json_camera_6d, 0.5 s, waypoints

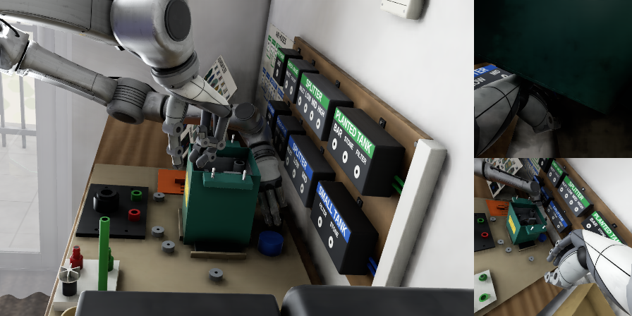R -76 0 736, -20 91 35, 72 -11 69, 22, tips 15 32 134, 26 70 135, 7 70 135, -11 44 71. L 86 146 1136, 27 95 13, 0 -14 99, 30, tips 15 -26 134, 25 -70 135, 7 -75 135, -11 -43 67. Base. Camera 623, 14 -90 -40
{"right": {"position": [-0.076, 0.000, 0.736], "rotation": [-0.669, -0.391, 0.632, 0.715, -0.107, 0.690], "gripper": 0.022, "thumb": [0.015, 0.032, 0.134], "index": [0.026, 0.070, 0.135], "middle": [0.007, 0.070, 0.135], "ring": [-0.011, 0.044, 0.071]}, "left": {"position": [0.086, 0.146, 1.136], "rotation": [-0.964, 0.264, 0.040, 0.003, -0.137, 0.991], "gripper": 0.030, "thumb": [0.015, -0.026, 0.134], "index": [0.025, -0.070, 0.135], "middle": [0.007, -0.075, 0.135], "ring": [-0.011, -0.043, 0.067]}, "base": [0.000, 0.000, 0.000]}

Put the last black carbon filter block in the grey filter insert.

{"right": {"position": [-0.076, -0.001, 0.736], "rotation": [-0.669, -0.391, 0.633, 0.716, -0.107, 0.690], "gripper": 0.022, "thumb": [0.015, 0.032, 0.134], "index": [0.026, 0.070, 0.135], "middle": [0.006, 0.070, 0.135], "ring": [-0.011, 0.044, 0.071]}, "left": {"position": [0.088, 0.091, 1.117], "rotation": [-0.963, 0.265, 0.040, 0.003, -0.137, 0.991], "gripper": 0.014, "thumb": [0.015, -0.039, 0.131], "index": [0.025, -0.063, 0.133], "middle": [0.006, -0.068, 0.133], "ring": [-0.011, -0.045, 0.062]}, "base": [0.000, 0.000, 0.000]}
